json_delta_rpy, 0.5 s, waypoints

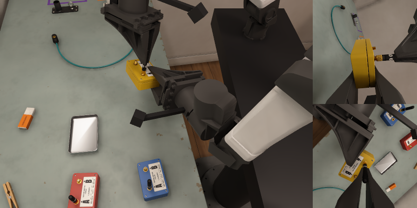R 393 -66 192, 14 24 -96, 61 74 27, 7. L 382 -74 130, 41 -90 -14, -15 -21 97, 27. Camera 381 296 559, -2 -56 -83, -100 2 1

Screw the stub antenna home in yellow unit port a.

{"right": {"position": {"x": -0.8, "y": 2.0, "z": -0.1}, "rotation": {"roll": 1.7, "pitch": 11.8, "yaw": -41.3}, "grip": 0.30}, "left": {"position": {"x": 0.4, "y": 0.1, "z": 1.2}, "rotation": {"roll": -0.5, "pitch": 0.3, "yaw": 0.2}, "grip": 0.23}}
